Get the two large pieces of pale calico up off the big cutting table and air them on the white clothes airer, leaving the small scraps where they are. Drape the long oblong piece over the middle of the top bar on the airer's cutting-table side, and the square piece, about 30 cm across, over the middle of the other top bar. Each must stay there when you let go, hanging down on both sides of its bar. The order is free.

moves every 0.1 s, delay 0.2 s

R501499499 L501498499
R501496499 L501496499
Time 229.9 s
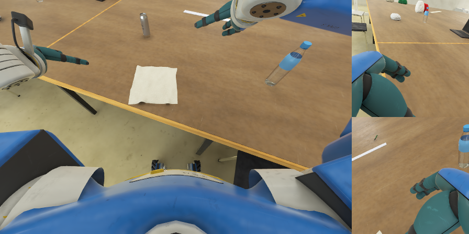C561 R528541356446558561584530546096t515488623i521606624m504606625e611524303 L411560345530563571593498462096t515512623i521394624m504394625e364538240 E501561

R501489499e500491500 L501489499e500490500
R501480499e500483500 L501480499e500483500
R501473498e500478500 L500473498e500478501
R501475498e500478500 L500474498e500479501
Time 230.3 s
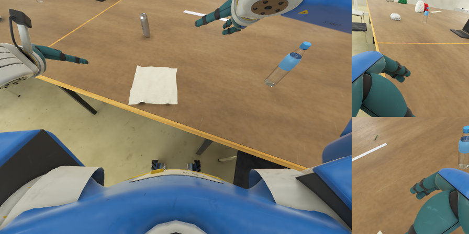C561 R528540356446558561584530546096t515488623i521606624m504606625e611525303 L411559345530563571593498462096t515512623i521394624m504394625e364539240 E501561

R501477499e500479500 L501476499e500478501
R501480499e500481500 L501480499e500479501
R501481499e500482500 L501482499e500479500
R501487499e501485501 L501487499e500481499
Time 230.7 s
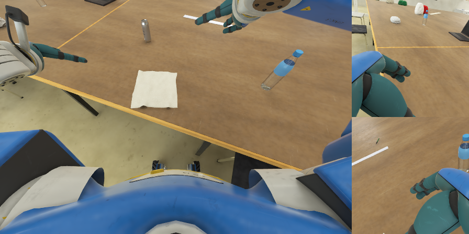C561 R528539356446558561584530546096t515488623i521606624m504606625e611524303 L411558345530563571593498462096t515512623i521394624m504394625e364539241 E501561

hold
hold
hold
hold
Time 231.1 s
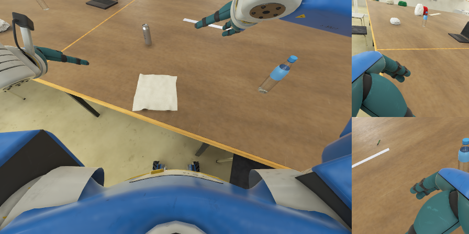C561 R528542356446558561584530546096t515488623i521606624m504606625e611524303 L411560345530563571593498462096t515512623i521394624m504394625e364538241 E501561

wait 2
Ri499500500m500493500
Ri497500500m500467494
Ri495500500m501445473
Ri495500500m502450457
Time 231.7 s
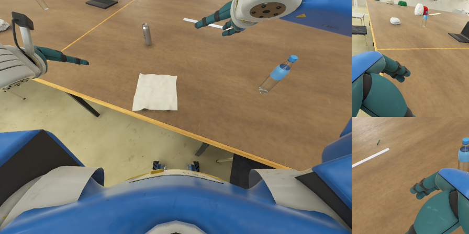C561 R528542356446558561584530546096t515488623i521606624m504605625e611524303 L411560345530563571593498462096t515512623i521394624m504394625e364538241 E501561

Rm502473461
hold
Rm500498492
Rm500499494
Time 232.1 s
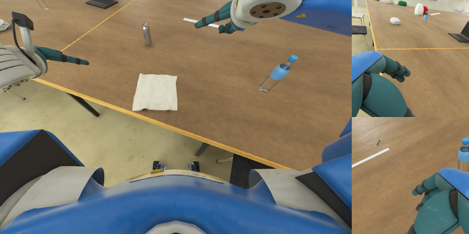C561 R528542356446558561584530546072t515488623i516605624m506546585e611524303 L411560345530563571593498462096t515512623i521394624m504394625e364538240 E501561

hold
hold
R499500498500500501500
R496503498498499503500
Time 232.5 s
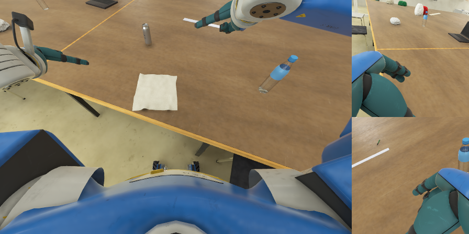C561 R528542356446558561584530546072t515488623i515605624m506544575e611524303 L411560345530563571593498462096t515512623i521394624m504394625e364538240 E501561

R491508497496498506500
R485514495493497510500e500506502
R479519492489496515500e499511503
R473523489486496520500e499513503
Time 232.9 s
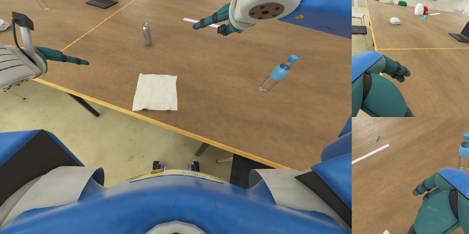C561 R526543356443558559582535546072t515488623i515605624m506543574e611526304 L411560345530563571593498462096t515512623i521394624m504394625e364538241 E501561

R468525485482497523500e499518505
R464525480479498527500e499522505
R460523476474499531500e498526505
R458519473470501535500e499528503
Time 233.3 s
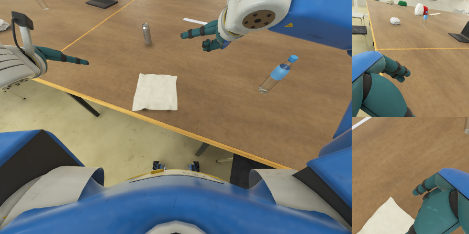C561 R514552351427551545567562540072t515488623i515605624m506543574e610530305 L411560345530563571593498462096t515512623i521394624m504394625e364538241 E501561

R457514470465503537500e497531503
R458506469461506539500e498533501
R460496472456509541500e496536500
R465488477450511542500e498538497
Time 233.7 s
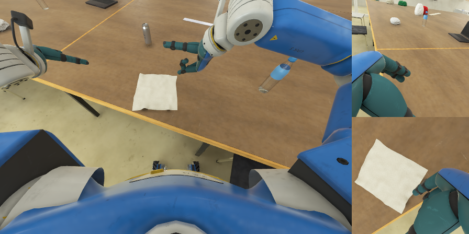C561 R496560340409527530530595505072t515488623i515605624m506543574e609542307 L411560345530563571593498462096t515512623i521394624m504394625e364538241 E501561

R471482485446513542500e497541495
R479478494443514541500e496543492
R486477505438515541500e494546490
R495479517435515540500e493546487
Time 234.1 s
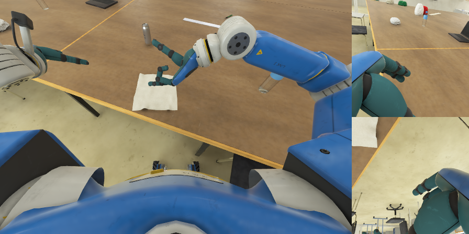C561 R481555332408495539472577442072t515488623i515605624m506543574e608556306 L411560345530563571593498462096t515512623i521394624m504394625e364538241 E501561

R503487526433515539500e492547484
R510497534432515538500
R515510539432515538500
R520523541432515537500e488544477
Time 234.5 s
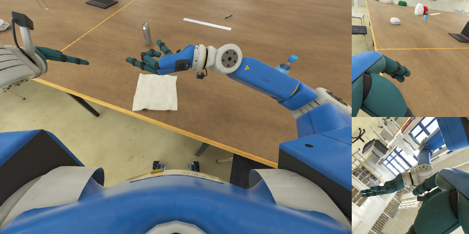C561 R478548339423496564438481424072t515488623i515605624m506543574e606573302 L411560345530563571593498462096t515512623i521394624m504394625e364538241 E501561

R523536539434516536500e488541476
R524547534437516535500e488537475
R523557527441516533500e487534474
R523562519445517530500e488530474
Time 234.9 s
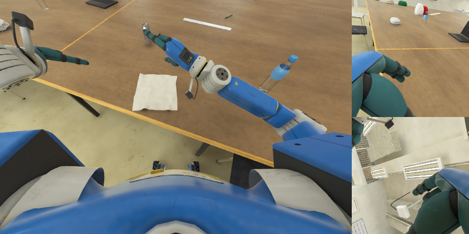C561 R486558355433526569459409495072t515488623i515605624m506543574e602590293 L411560345530563571593498462096t515512623i521394624m504394625e364538241 E501561

R521565511449517527500e488527475
R519565503453517524500e489524476
R516561496458516521500e489519479
R513555491463515517500e490516481
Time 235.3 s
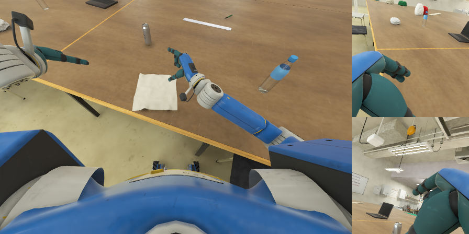C561 R494583364431547554505428569072t515488623i515605624m506543574e597602283 L411560345530563571593498462096t515512623i521394624m504394625e364538241 E501561

R510548488469514513500e491513484
R508540487475512510500e493510487
R506530487481509508500e495508490
R504521490486506505500e496505493
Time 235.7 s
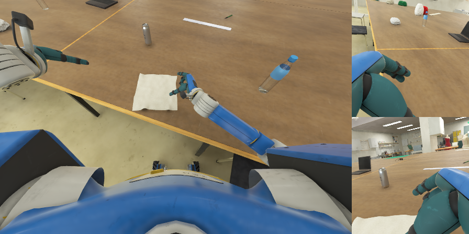C561 R499607361427555541535478591072t515488623i515605624m506543574e593609274 L411560345530563571593498462096t515512623i521394624m504394625e364538241 E501561

R503511493491504503500e497503496
R502504497
hold
hold
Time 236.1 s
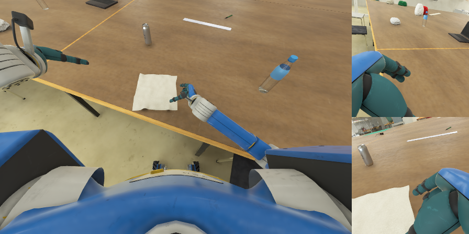C561 R501617357427557536545501589072t515488623i515605624m506543574e592612271 L411560345530563571593498462096t515512623i521394624m504394625e364538241 E501561

hold
hold
R501498499
R501497498
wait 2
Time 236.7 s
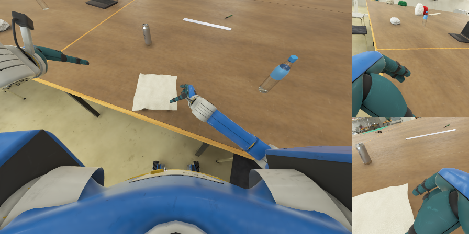C561 R501618357427557536545502589072t515488623i515605624m506543574e592612271 L411560345530563571593498462096t515512623i521394624m504394625e364538241 E501561

R501498499
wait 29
R497510501t500510502i500490502 L491502501501498500500
R491522505t500512502 L479506503501495499500
R482530509t500513501i500491501 L464511507501492498500
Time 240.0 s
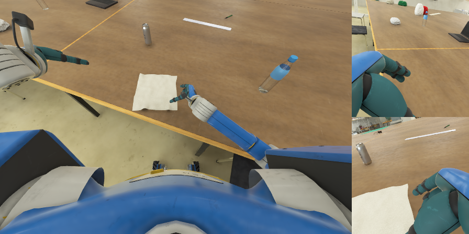C561 R501617356427557536545501589071t515488623i515605624m506543574e592612271 L411560346530563571593498463096t515512623i521394624m504394625e364538241 E501561

R475530512t500503500i500495500e475508506 L455514509501491498500e500515488
R476526511t500502499i500496500 L451517510501490498500e500512490
R483518508t500501500e488505505 L454518510502489498500e500509494
R493509504t500512501i500488501m500500498e491502502 L463521509502490498500e500506500
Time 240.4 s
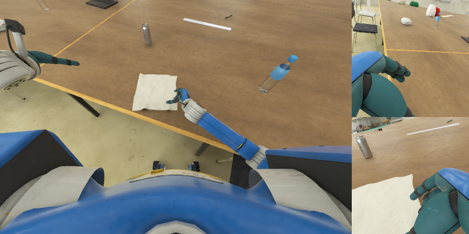C561 R493630361427557536545502589053t515500625i515593625m506543574e585615271 L395565349524562575596496473096t515512623i521394624m504394625e364544237 E501561

Rt500504500i500496500m500501500 L475525508502491499500
R501500499500500500500t500511500i500489500m500500498 L490531508501497499500
R501499499t500495499i500506499m500500501 L503533508500502500500
L517534508500505500500e501522511
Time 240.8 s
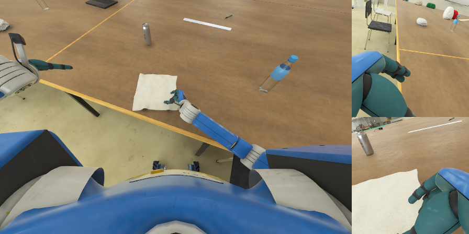C561 R490633362427557536545502589042t515508625i515585626m506544573e580616272 L381576353515560579599494485096t515512623i521394624m504394625e364547236 E501561

L530533509501506500500e502532515
L541529511501507500500
L546522511501508500500
L550516511502508500500
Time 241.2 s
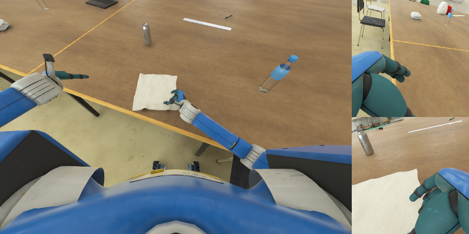C561 R490633362427558536545501589049t515503624i515590625m506544574e580616272 L389590357521559578597494478096t515512623i521394624m504394625e365555240 E501561

L552511510504508501500e510535523
L554506509505509501500e513533524
L554503508506509501500e515533523
L550500507506507500500e516530522
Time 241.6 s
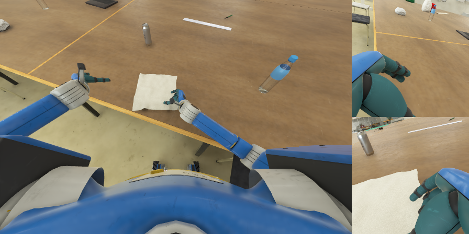C561 R490633362427558536545501589049t515503624i515591625m506544574e580616272 L409597362529557577594496467096t515512623i521394624m504394625e368569250 E501561

L543499506505506500500
L533499504504505500500
L523499502502504500500
L512499500501502500500
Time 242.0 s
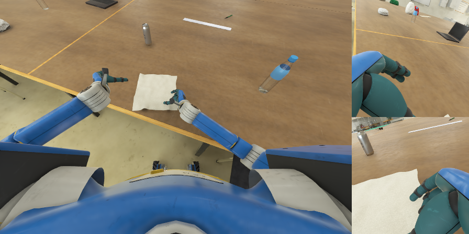C561 R490634362427557536545501589049t515503624i515591625m506544574e580616272 L429597366536551578591499458096t515512623i521394624m504394625e374581259 E501561

hold
L501499499
hold
hold
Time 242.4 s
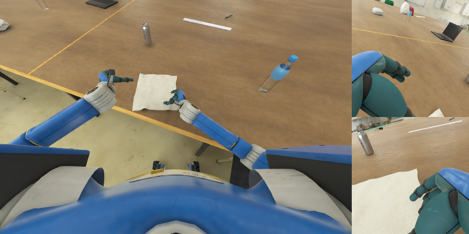C561 R490634362427557536545501589049t515503624i515591625m506544574e580616272 L433597366538550578590500456096t515512623i521394624m504394625e377585262 E501561

L501498499
hold
L501496498
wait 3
R501501499
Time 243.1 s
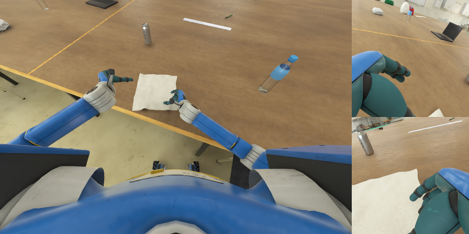C561 R490634362427557536545501589049t515503624i515591625m506544574e580616272 L433597366538550578590500456096t515512623i521394624m504394625e377585262 E501561

R500507499
R499514499
R499518499
R500518499
R501513499
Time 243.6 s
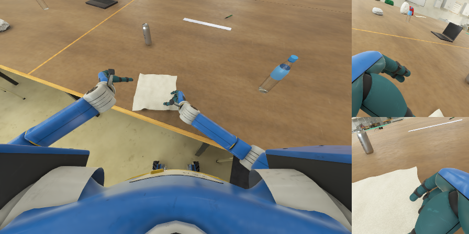C561 R489637362427557536545501589049t515503624i515591625m506544574e579617271 L433597366538550578590500456096t515512623i521394624m504394625e377585262 E501561

R501508499
R501508499
R501508500
R500508500t497500500i497500500
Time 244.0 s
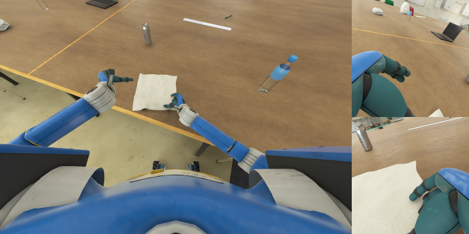C561 R489642363426557537545501589049t516503624i517591625m506544574e577618269 L433597366538550578590500456096t515512623i521394624m504394625e377585262 E501561

R500509500t496500500 L501500501
R500510500i496500500
Rt496505500i497494500
Rt497505500
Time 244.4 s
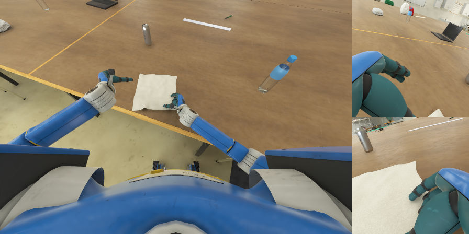C561 R489642363426556537545500589050t518503624i517591625m506544574e577618269 L433597366538550578590500456096t515512623i521394624m504394625e377585263 E501561

Ri498495500
R500511500t497505500i498494500
Rt496506500
Rt496502500i497498500
Rt496511500i497488500m500500499
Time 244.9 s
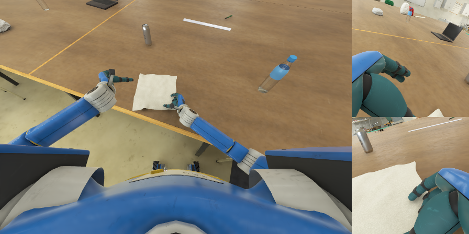C561 R489642363426556538545499589048t519504624i518590625m506544574e577619269 L433597366538550578590500456096t515512623i521394624m504394625e377585263 E501561

Rt497525498i499474498m500500497
Rt498537494i500462494
Rt498532493i500463492m500500497
R500511497t499526492i501469490m500500497
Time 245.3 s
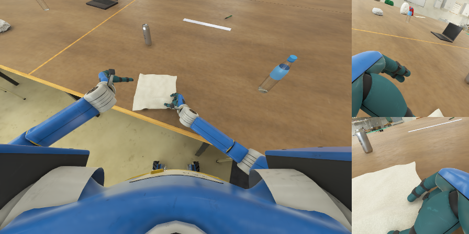C561 R489642364426556538545499589029t520518624i519581626m506544572e576619269 L433597366538550578590500456096t515512623i521394624m504394625e377585263 E501561

Rt499517494i501479492m500500497
Rt499515495i501483494m500500497
Rt499515494i501482493m500500497
Rt499517493i501481492m500500497
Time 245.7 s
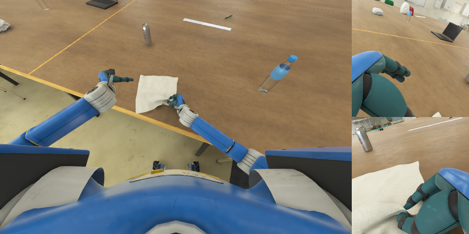C561 R489643363426556537545500589000t520541620i519556621m506544568e577619269 L433597366538550578590500456096t515512623i521394624m504394625e377585263 E501561

Ri499480491m500500497
Rt497518492i498479490
Rt500519491i503477489m500501498
Rt500520491i503477489
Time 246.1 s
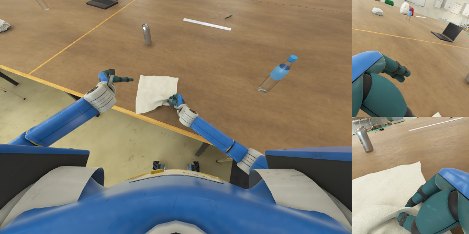C561 R489642363426556537545500589000t519542620i517556622m506544564e577619269 L433597366538550578590500456096t515512623i521394624m504394625e377585263 E501561

R500505499i502476489
R499496500
R497482502t500521490i503475488
R494461504t501523489i504475487e502493518
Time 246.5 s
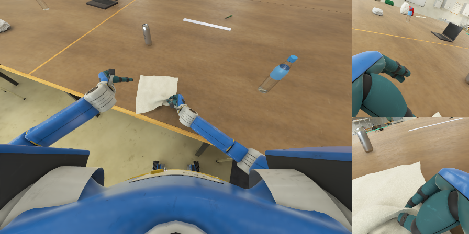C561 R489642363426556537545500589000t518541621i517556623m506545563e577618269 L433597366538550578590500456096t515512623i521394624m504394625e377585263 E501561

R493447506t500519492i503479490m500500499e501489525
R494443506t499512496i502486494e498488527
R495444507t498507498i500490497e496488527
R499445507t498508498e498487527
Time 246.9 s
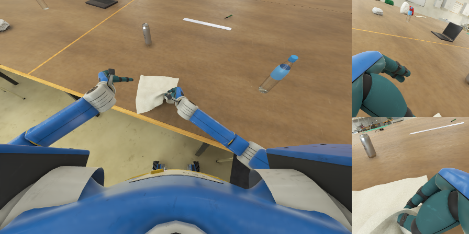C561 R487627365427557536545501589000t518541622i518555624m506545562e577616275 L433597366538550578590500456096t515512623i521394624m504394625e377585262 E501561

R505447507i501489496e500486524
R513449508501502501500t499510497i502489496e502486520
R521452508501505501500m500500501e504487517
R528454508501506501500i502488496e508487515
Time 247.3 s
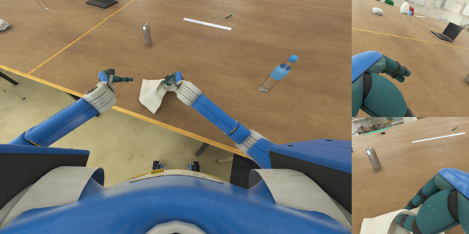C561 R487605368427557536545501589000t517540623i516555624m506545562e576611285 L433597366538550578590500456096t515512623i521394624m504394625e377585262 E501561

R532456508501506501500e511487513
R535455509502506502500e512486513
R535456509502506502500t499511496i502488495e512485513
R535456508501506501500e512484514
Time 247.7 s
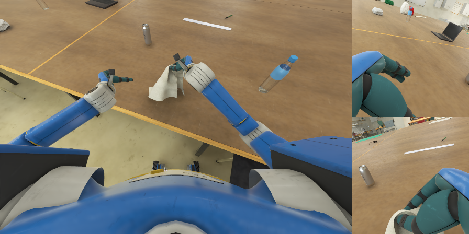C561 R498587372429556543553501585000t517540623i516555625m506545563e579606292 L433597366538550578590500456096t515512623i521394624m504394625e377585262 E501561

R535456508501506501500e511482514
R535457508501506501500e511481514
R535456509502506501500
R535456509502506501500
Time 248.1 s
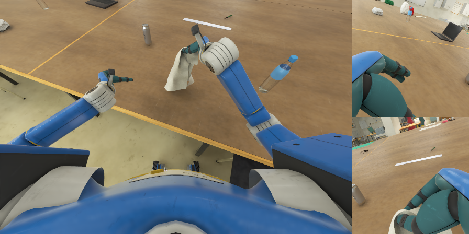C561 R512569376432553550559501580000t517540623i516555625m506545563e584599297 L433597366538550578590500456096t515512623i521394624m504394625e377585262 E501561

R536456509501506501500
R536456508501506501500
R535456508501506501500e512475513
R535456508502506501500
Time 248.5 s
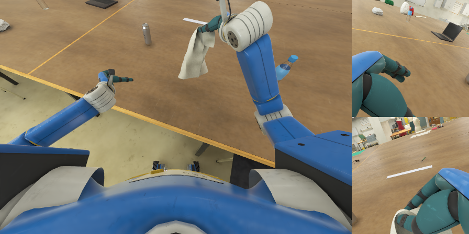C561 R526552381435552556566500575000t517540623i516555625m506545563e587590303 L433597366538550578590500456096t515512623i521394624m504394625e377585262 E501561

R534458508502506501500i502487495
R531462507501506501500
R525468506501505501500
R519475504501503501500
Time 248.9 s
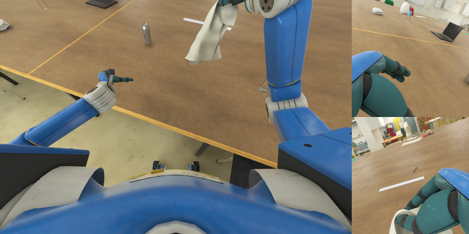C561 R540535385439549562572500570000t517540623i516555625m506545563e591580308 L433597366538550578590500456096t515512623i521394624m504394625e377585262 E501561

R513483502501502501500
hold
R502497499
hold
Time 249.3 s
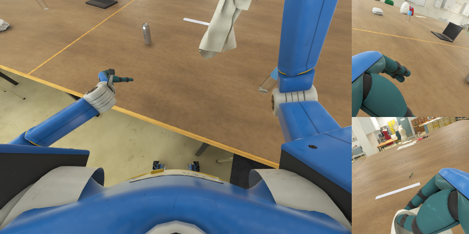C561 R547526387441548565574500567000t517540623i516555625m506545563e593573311 L433597366538550578590500456096t515512623i521394624m504394625e377585262 E501561

hold
hold
hold
hold
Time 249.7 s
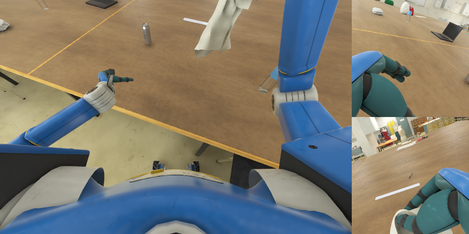C561 R547526387442548565575500567000t517540623i516555625m506545563e593573311 L433597366538550578590500456096t515512623i521394624m504394625e377585262 E501561

hold
hold
hold
hold
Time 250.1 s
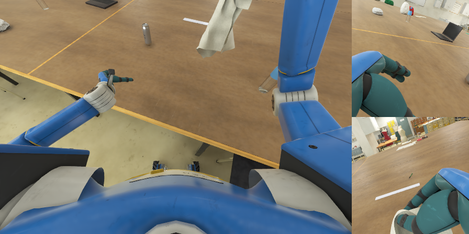C561 R547526387442548565575500567000t517540623i516555625m506545563e593573311 L433597366538550578590500456096t515512623i521394624m504394625e377585262 E501561

E500499
E500486
E499459
E498428
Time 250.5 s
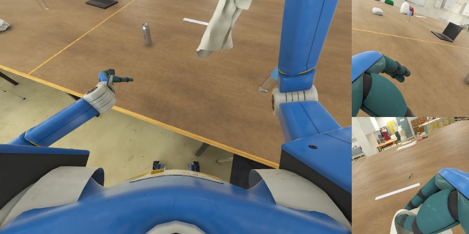C561 R547526387442548565575500567000t517540623i516555625m506545563e593573311 L433597366538550578590500456096t515512623i521394624m504394625e377585262 E501561

E497410
E498414
E499440
hold
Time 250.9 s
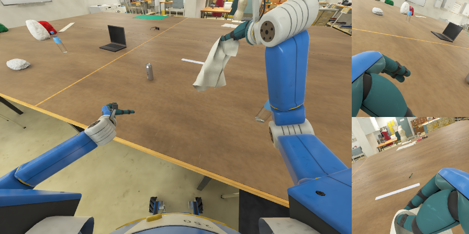C545 R546530382441548565574500567000t517540623i516555625m506545563e592577307 L432601360538550578590500457096t515512623i521394624m504394625e377589256 E500545

hold
hold
hold
hold
